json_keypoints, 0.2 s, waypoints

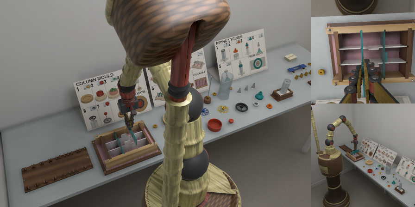R 511 -183 180, 0 1 -100, 42 91 0, 3. Base. Camera -241 515 1317, 46 -55 -69, -77 -64 0
{"arm": {"points": [511.4, -183.8, 300.2, 506.4, -193.3, 180.1, 516.0, -172.8, 180.2]}, "base": [0.0, 0.0, 0.000]}

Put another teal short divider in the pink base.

{"arm": {"points": [511.2, -187.4, 278.0, 506.4, -197.1, 158.0, 514.9, -178.9, 157.9]}}
